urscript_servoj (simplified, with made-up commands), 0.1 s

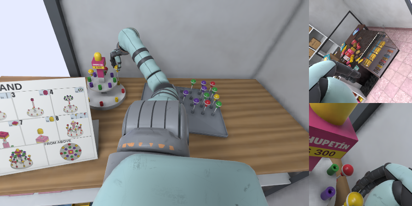R joints -7 57 56 79 76 -96 28, 264 -760 136, 1 3 -100, 73 -68 -1, 21, tips 13 22 104, 20 55 105, 6 56 105. L joints 106 93 -55 112 135 -113 84, 416 292 456, 1 0 -100, -100 0 -1, 81, tips 13 10 103, 18 -89 104, 3 -90 105. Torso joints 282. Base. Head -85 44. Camera 43 -83 564, 1 -72 -69, -99 -9 9
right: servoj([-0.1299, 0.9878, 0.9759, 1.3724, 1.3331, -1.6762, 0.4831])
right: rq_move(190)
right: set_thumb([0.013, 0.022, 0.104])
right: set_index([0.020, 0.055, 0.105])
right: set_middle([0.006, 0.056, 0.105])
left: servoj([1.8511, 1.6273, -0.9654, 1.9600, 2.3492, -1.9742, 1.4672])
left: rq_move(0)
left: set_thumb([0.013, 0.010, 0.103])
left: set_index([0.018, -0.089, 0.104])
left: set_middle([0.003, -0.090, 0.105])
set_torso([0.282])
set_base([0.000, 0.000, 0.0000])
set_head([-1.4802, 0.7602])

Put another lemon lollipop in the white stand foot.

right: servoj([-0.1223, 0.9857, 0.9689, 1.3580, 1.3219, -1.6613, 0.4692])
right: rq_move(237)
right: set_thumb([0.014, 0.033, 0.102])
right: set_index([0.019, 0.049, 0.104])
right: set_middle([0.005, 0.052, 0.104])
left: servoj([1.8504, 1.6270, -0.9655, 1.9598, 2.3482, -1.9733, 1.4667])
set_base([0.000, 0.000, 0.0002])
